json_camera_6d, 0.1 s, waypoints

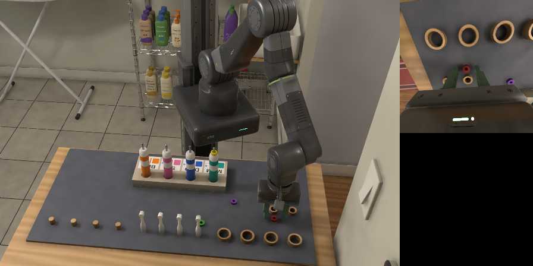R 215 235 1250, 0 76 65, -99 -7 8, 40. Base. Camera 1026, 0 -76 -65
{"arm": {"position": [0.215, 0.235, 1.250], "rotation": [-0.105, 0.650, -0.752, -0.994, -0.067, 0.081], "gripper": 0.040}, "base": [0.000, 0.000, 0.000]}

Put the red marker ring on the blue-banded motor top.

{"arm": {"position": [0.215, 0.240, 1.253], "rotation": [-0.106, 0.651, -0.752, -0.994, -0.063, 0.085], "gripper": 0.040}, "base": [0.000, 0.000, 0.000]}
